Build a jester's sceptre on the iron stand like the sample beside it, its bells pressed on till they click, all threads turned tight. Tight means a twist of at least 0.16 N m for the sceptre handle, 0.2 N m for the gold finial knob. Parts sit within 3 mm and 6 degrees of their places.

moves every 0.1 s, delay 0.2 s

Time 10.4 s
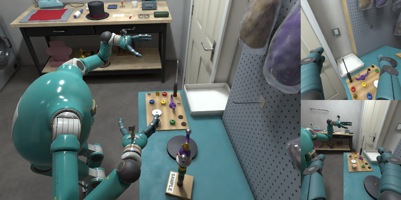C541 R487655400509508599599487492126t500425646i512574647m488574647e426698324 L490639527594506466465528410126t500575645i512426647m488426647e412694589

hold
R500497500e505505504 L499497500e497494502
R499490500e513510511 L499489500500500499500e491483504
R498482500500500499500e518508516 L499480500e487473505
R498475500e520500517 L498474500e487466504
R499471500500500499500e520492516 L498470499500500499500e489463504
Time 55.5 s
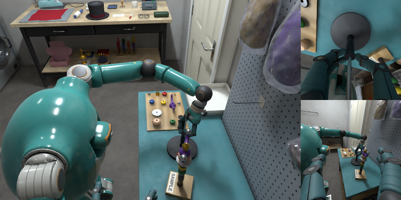C541 R482633316527508596596487474126t500425646i512574647m488574647e434695268 L539703422471595489534500406019t500518645i512482646m488482646e496644476

L501499499500529499500
L501499499500520499500
L501499499500518499500
L501499499500518499500
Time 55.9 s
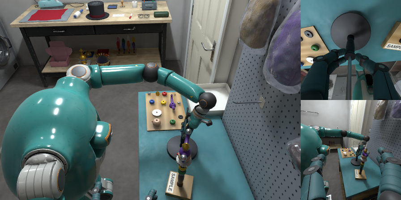C541 R482633316527508596596487474126t500425646i512574647m488574647e434695268 L539703422469595506479500402019t500518645i512482646m488482646e499643466

L501499499500519499500
L500499499500530500500
L500499498500543500500
L500499498500541499500
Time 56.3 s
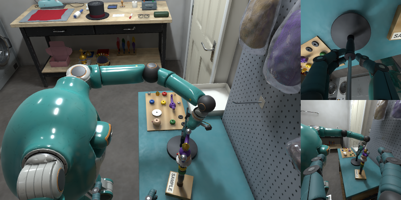C541 R482633316527508596596487474126t500425646i512574647m488574647e434695268 L539703422473595515451500413019t500518645i512482646m488482646e500642464

L500499499499528499500
L500499499499521500500
L500499499500518500500
L500499499500518499500
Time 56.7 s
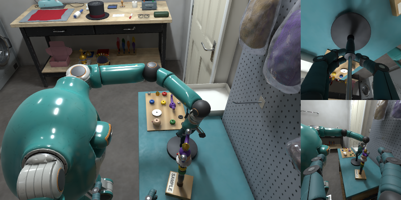C541 R482633316527508596596487474126t500425646i512574647m488574647e434695268 L539703422484595526414500448019t500518645i512482646m488482646e500640464

L500499499499519499500
L500499499499530500500
L499499499500545500500
L499499500499553499500
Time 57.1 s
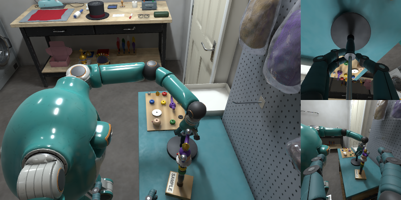C541 R482633316527508596596487474126t500425646i512574647m488574647e434695268 L539703422492595530403500476019t500519645i512482646m488483646e500639465

L499499500499553499500t500490497i500507498m500507498
L499499500499543500500t500496499i500503499m500503499
L499499500500530500500t500501500i500499500m500499500
L500500499500515500500t500501500i500498500m500498500
